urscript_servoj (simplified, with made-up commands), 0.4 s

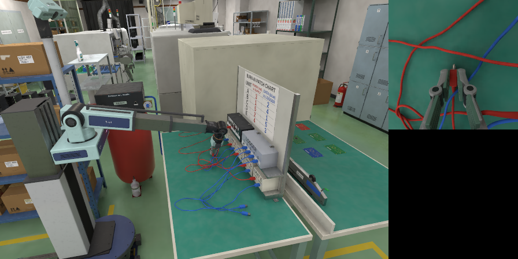R joints 2 79 191 191 17 -89 -94, 838 37 27, -16 31 -94, 99 2 -16, 12. Torso joints 715. Base. Camera 505 -1264 861, 14 89 -44, 98 -18 -4
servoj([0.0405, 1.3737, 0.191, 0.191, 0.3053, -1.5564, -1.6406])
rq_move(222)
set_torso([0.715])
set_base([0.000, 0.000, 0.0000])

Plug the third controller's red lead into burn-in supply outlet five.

servoj([0.0405, 1.3726, 0.191, 0.191, 0.3055, -1.5554, -1.6412])
rq_move(199)
set_base([0.000, 0.000, 0.0001])
